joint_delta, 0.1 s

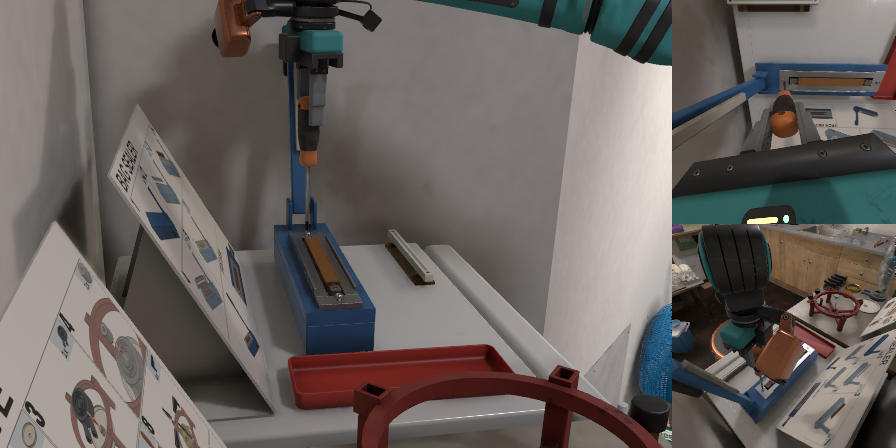R joints 36 14 68 -1 97 -41, 646 -433 255, 0 -3 -100, -8 100 -3, 31. Camera 975 570 429, -33 -89 -31, -94 34 2

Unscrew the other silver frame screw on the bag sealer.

R499499503498497866491
